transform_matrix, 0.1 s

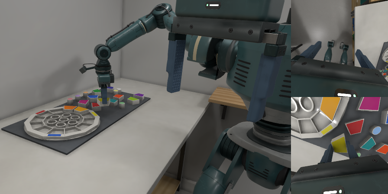R 200 -620 861, -4 1 -100, -47 -89 1, 41. L 478 51 1126, 0 0 -100, 0 -100 0, 110. Base. Camera 734 198 1215, -66 -68 -32, -73 67 7
right matrix: 0.884 -0.466 -0.043 0.200 -0.465 -0.885 0.014 -0.620 -0.044 0.007 -0.999 0.861; gripper: 0.041
left matrix: 1.000 0.000 0.000 0.478 0.000 -1.000 0.000 0.051 0.000 0.000 -1.000 1.126; gripper: 0.110
base: 0.000 0.000 0.000

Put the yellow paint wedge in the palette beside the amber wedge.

right matrix: 0.652 -0.755 -0.065 0.225 -0.756 -0.654 0.015 -0.619 -0.054 0.039 -0.998 0.861; gripper: 0.031
